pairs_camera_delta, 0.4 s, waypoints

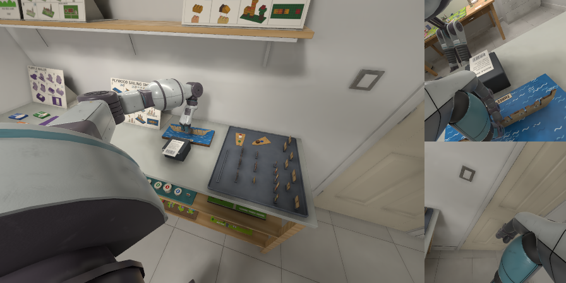R 556 38 166, 0 72 70, 74 -47 49, 119, tips 21 -14 152, 30 130 154, 6 130 155. L -158 -73 912, -3 60 80, 21 -78 59, 0, tips 22 -39 154, 30 -55 145, 7 -57 144. Base. Head 48 44. Camera 639, 0 -72 -69

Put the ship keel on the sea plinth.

R: position x=+0 y=-1 z=+2 rotation rx=-0.1 ry=+0.0 rz=+0.0 | L: position x=+0 y=+6 z=+8 rotation rx=-0.5 ry=-0.3 rz=-0.2 thumb thumb_x=+2 thumb_y=-19 thumb_z=-6 index index_x=-1 index_y=+7 index_z=-4 middle middle_x=+0 middle_y=+7 middle_z=-4 | base forward=+0 left=+0 turn_left=+0.0
